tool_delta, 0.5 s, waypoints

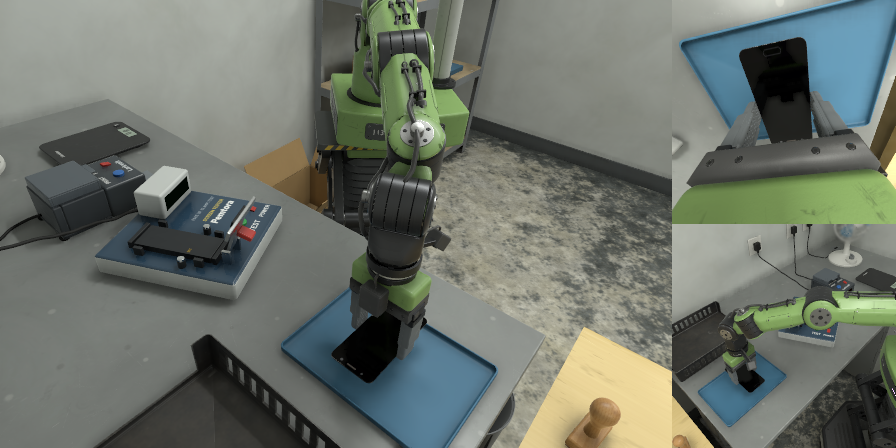R 87 512 433, 0 100 0, 76 0 -65, 70. Camera 568, 2 60 80, 100 -4 0

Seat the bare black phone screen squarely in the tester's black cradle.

R474375349500500542495
